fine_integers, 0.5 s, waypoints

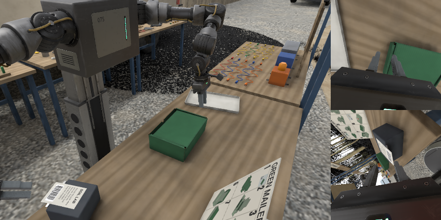R 221 -543 917, 61 70 -36, -40 -12 -91, 45. L 493 188 942, 17 0 -99, 3 -100 0, 32. Base. Camera 784 -698 1483, -41 73 -54, 86 50 2
22071,-54290,91681,-17460,8865,-3281,4499,49280,18753,94168,31294,398,2689,3217,0,0,0

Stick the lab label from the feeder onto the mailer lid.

23683,-52006,88745,-17456,8874,-3273,4499,49301,18742,94159,31294,395,2686,3217,1,0,0
